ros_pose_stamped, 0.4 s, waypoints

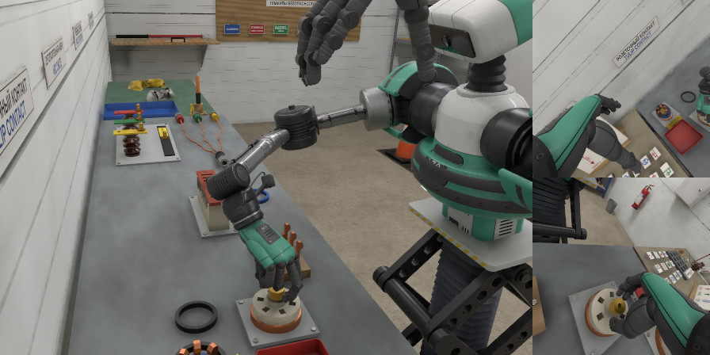R 469 42 74, 0 0 -100, -60 80 0, 41, tips 14 19 124, 24 75 125, 6 74 125, -10 40 66, -21 39 60. L 481 316 526, -1 -1 -100, -98 17 0, 96, tips 15 12 123, 21 -106 124, 4 -106 125, -13 -107 122, -28 -104 102. Base. Camera 700 700 591, -28 -88 -39, -96 29 2
right_pose: {position: {x: 0.4692, y: 0.0425, z: 0.0737}, orientation: {x: -0.318, y: 0.948, z: 0.001, w: 0.002}}
right_gripper: {position: 0.0407}
right_thumb: {thumb_x: 0.0145, thumb_y: 0.0188, thumb_z: 0.1242}
right_index: {index_x: 0.0237, index_y: 0.0747, index_z: 0.1253}
right_middle: {middle_x: 0.0059, middle_y: 0.0743, middle_z: 0.1249}
right_ring: {ring_x: -0.0098, ring_y: 0.0404, ring_z: 0.0659}
right_little: {little_x: -0.0210, little_y: 0.0386, little_z: 0.0597}
left_pose: {position: {x: 0.4806, y: 0.3160, z: 0.5259}, orientation: {x: 0.643, y: -0.766, z: 0.001, w: 0.004}}
left_gripper: {position: 0.0960}
left_thumb: {thumb_x: 0.0151, thumb_y: 0.0120, thumb_z: 0.1231}
left_index: {index_x: 0.0211, index_y: -0.1057, index_z: 0.1242}
left_middle: {middle_x: 0.0040, middle_y: -0.1062, middle_z: 0.1253}
left_ring: {ring_x: -0.0125, ring_y: -0.1069, ring_z: 0.1215}
left_little: {little_x: -0.0281, little_y: -0.1044, little_z: 0.1022}
base: {forward: 0.0000, left: 0.0000, turn_left: 0.000}

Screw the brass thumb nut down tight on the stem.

right_pose: {position: {x: 0.4683, y: 0.0434, z: 0.0740}, orientation: {x: -0.569, y: 0.822, z: 0.002, w: 0.002}}
right_gripper: {position: 0.0354}
right_thumb: {thumb_x: 0.0148, thumb_y: 0.0218, thumb_z: 0.1242}
right_index: {index_x: 0.0236, index_y: 0.0728, index_z: 0.1253}
right_middle: {middle_x: 0.0059, middle_y: 0.0735, middle_z: 0.1248}
right_ring: {ring_x: -0.0098, ring_y: 0.0400, ring_z: 0.0656}
right_little: {little_x: -0.0211, little_y: 0.0390, little_z: 0.0595}
left_pose: {position: {x: 0.4804, y: 0.3165, z: 0.5258}, orientation: {x: 0.643, y: -0.766, z: 0.001, w: 0.005}}
